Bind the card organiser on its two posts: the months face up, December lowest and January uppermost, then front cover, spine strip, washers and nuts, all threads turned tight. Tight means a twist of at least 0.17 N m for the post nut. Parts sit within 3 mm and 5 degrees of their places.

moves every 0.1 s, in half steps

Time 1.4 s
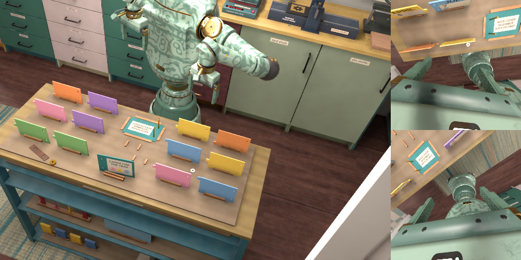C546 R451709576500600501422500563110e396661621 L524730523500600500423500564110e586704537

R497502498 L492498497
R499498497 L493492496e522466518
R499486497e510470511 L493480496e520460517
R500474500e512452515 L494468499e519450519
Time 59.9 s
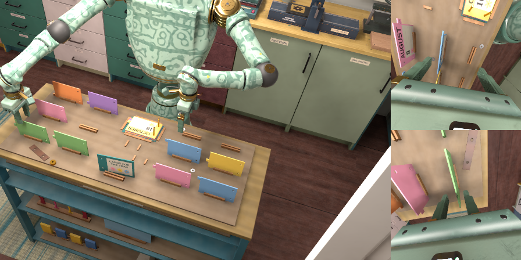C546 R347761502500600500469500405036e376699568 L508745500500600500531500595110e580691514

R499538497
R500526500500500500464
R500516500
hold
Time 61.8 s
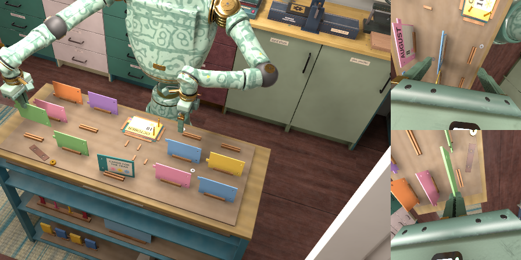C546 R355740503505600505463506407003e372695570 L508745500500600500531500595110e580691514

R615494513523524479500 L488500504493500503500
R634506515526528476500 L464498508481506507500
R647508518530530474500 L437494515468514510500
R658508519531534472500 L409488521456530517500
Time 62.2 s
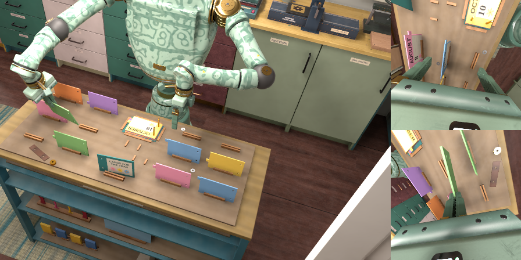C546 R383740507523595521449530419003e375696567 L500744502495599486535515593110e576694512

R664508520532536471500 L390484526450546523500
R664508520532534471500 L381482532453558530500
R661508518532534471500 L379482535457564535500
R646506516529532473500 L397488533469562530500
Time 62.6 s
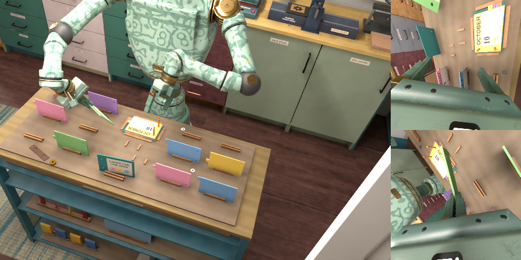C546 R414741510545583532441555441003e380699564 L478740508468587463557549566110e566704513

R631504513526528476500 L415494527481556523500
R610504509522524480500 L439508514492540514500
R587504507517520485500 L462522500497526505500
R558502505511514490500e518522502 L475526494
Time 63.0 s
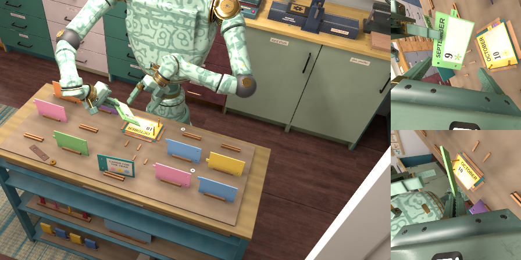C546 R442742513565567535442574466003e386705563 L461741512444577470568564536110e563707514

R536502503507508493500 L483524494
L490516496
R504502500 L497508498
hold
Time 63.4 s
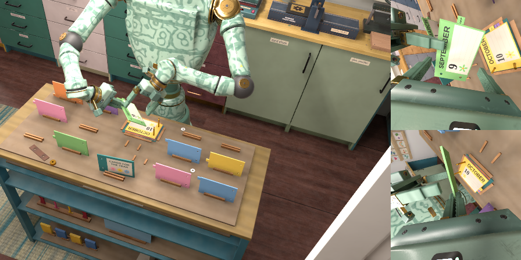C546 R446742514568564535443577471003e388707563 L458744511443577470568564535110e561708515

hold
hold
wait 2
L493508500501502503500
L483514501
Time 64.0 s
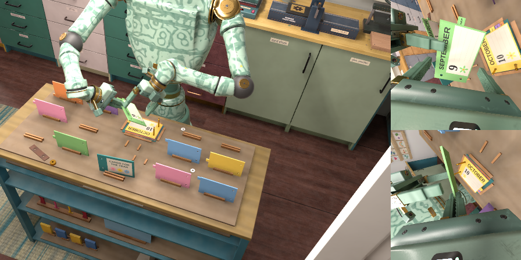C546 R446742514568564535443577471003e388707563 L457745511442576471568565535110e561708515

L478518501501502503500
L478518501
L484516499500502500500
L491510499
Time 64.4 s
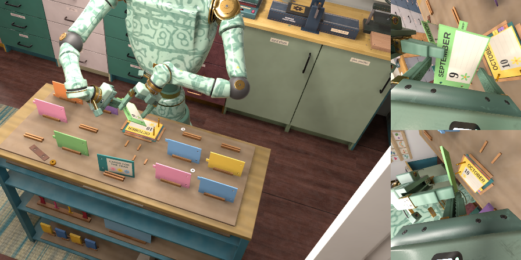C546 R446742514568564535443577471003e388707563 L453748511441576472568565534110e558710515

L498506499
hold
hold
L500502500500500500484
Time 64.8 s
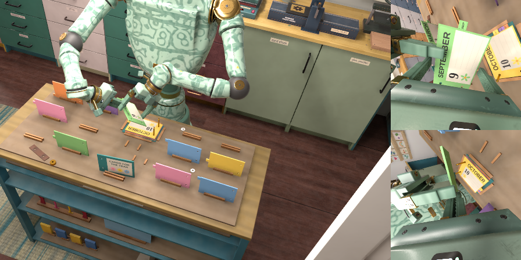C546 R446742514568564535443577471003e388707563 L453748510441576472568565534109e557711515

hold
hold
hold
hold
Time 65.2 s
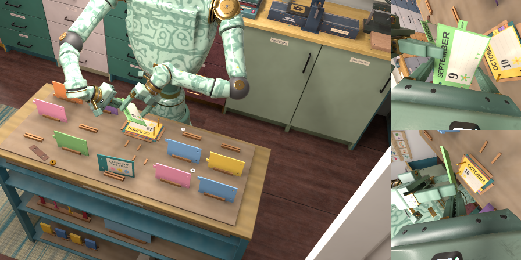C546 R446742513568564535443577471003e388707563 L453748510441576472568565534095e557711515

hold
hold
hold
R502504501500500500521
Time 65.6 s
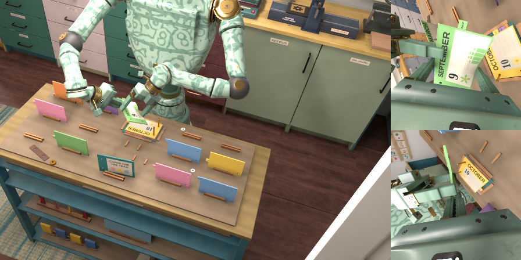C546 R446742513568564535443577471003e388707563 L453748510441576472568565534094e557711515

hold
hold
hold
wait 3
R490492496
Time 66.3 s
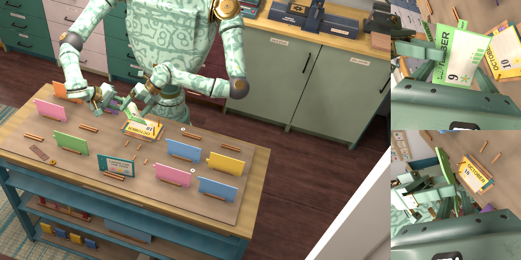C546 R446742514568564535443577471024e388707563 L452748510441576472568565534094e557711515

R478482491
R465476488498498503500
R457474490494494506500
R457486504486484510500 L502506504505494496500
